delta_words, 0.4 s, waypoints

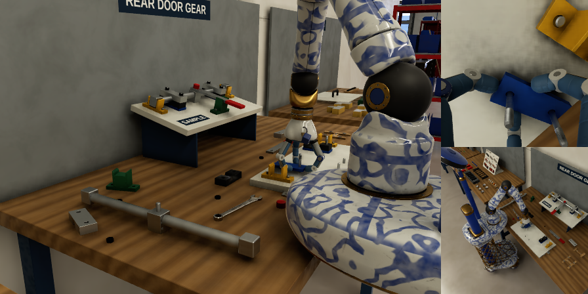R 221 348 1029, -1 100 2, -85 -2 53, 43, tips 0 -28 132, 26 14 132, -26 15 132. Base. Camera 376, 0 26 96, 100 0 0

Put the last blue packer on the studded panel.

R down 8 tipaway 0 close 15t500501499i491499496m509499496 B500501500
